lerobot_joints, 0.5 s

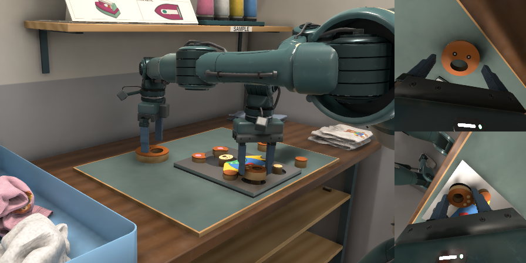R joints 94 -2 -106 101 -89 74 142, 313 88 56, -1 0 -100, 63 78 0, 55. L joints 85 9 -95 36 -89 83 58, 632 139 58, 0 1 -100, 50 -86 -1, 108. Torso joints 339. Base. Camera -184 841 401, 65 -71 -28, -73 -68 3
{"right_j1.pos": 93.6, "right_j2.pos": -2.2, "right_j3.pos": -105.8, "right_j4.pos": 101.2, "right_j5.pos": -89.1, "right_j6.pos": 73.5, "right_j7.pos": 141.6, "right_grip.pos": 50, "left_j1.pos": 84.8, "left_j2.pos": 8.6, "left_j3.pos": -95.1, "left_j4.pos": 35.8, "left_j5.pos": -88.8, "left_j6.pos": 82.6, "left_j7.pos": 57.7, "left_grip.pos": 99, "t1.pos": 339.3, "forward.pos": 0.0, "left.pos": 0.0, "turn_left.pos": 0.0}

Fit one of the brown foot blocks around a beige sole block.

{"right_j1.pos": 92.3, "right_j2.pos": -2.3, "right_j3.pos": -107.2, "right_j4.pos": 100.7, "right_j5.pos": -90.6, "right_j6.pos": 72.4, "right_j7.pos": 141.6, "right_grip.pos": 41, "left_j1.pos": 82.8, "left_j2.pos": 7.8, "left_j3.pos": -95.1, "left_j4.pos": 33.8, "left_j5.pos": -88.8, "left_j6.pos": 80.8, "left_j7.pos": 56.0, "left_grip.pos": 99, "t1.pos": 339.4, "forward.pos": -0.2, "left.pos": -0.1, "turn_left.pos": 0.0}
